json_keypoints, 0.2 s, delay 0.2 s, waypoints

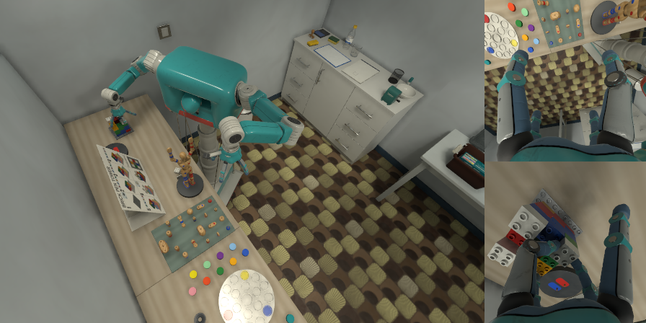R 181 -519 100, -1 -1 -100, 43 90 -1, 25, tips 0 -19 122, 85 0 118, 0 19 121, -76 0 122. L 430 352 517, 0 0 -100, -2 -100 0, 126, tips 0 73 123, 73 0 123, 0 -73 123, -73 0 123. Base. Camera 887 543 1321, -52 -16 -84, -39 92 7
{"right": {"points": [181.4, -518.8, 219.9, 170.9, -539.5, 100.1, 190.2, -499.3, 99.7], "thumb": [0.0, -18.6, 121.5], "index": [84.7, 0.0, 117.8], "middle": [0.0, 19.4, 120.7], "ring": [-76.0, 0.0, 121.8]}, "left": {"points": [429.6, 352.1, 637.3, 428.5, 278.6, 517.6, 430.7, 424.6, 517.0], "thumb": [0.0, 72.7, 123.1], "index": [72.8, 0.0, 123.1], "middle": [0.0, -72.8, 123.1], "ring": [-72.8, 0.0, 123.1]}, "base": [0.0, 0.0, 0.000]}

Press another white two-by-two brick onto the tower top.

{"right": {"points": [181.8, -520.5, 221.5, 170.6, -540.0, 101.6, 189.8, -500.2, 101.5], "thumb": [0.0, -20.4, 121.6], "index": [85.2, 0.0, 117.4], "middle": [0.0, 20.6, 121.4], "ring": [-75.9, 0.0, 121.9]}, "left": {"points": [431.4, 349.2, 637.8, 431.3, 276.1, 517.9, 431.3, 422.2, 517.8]}, "base": [0.2, 0.0, 0.001]}
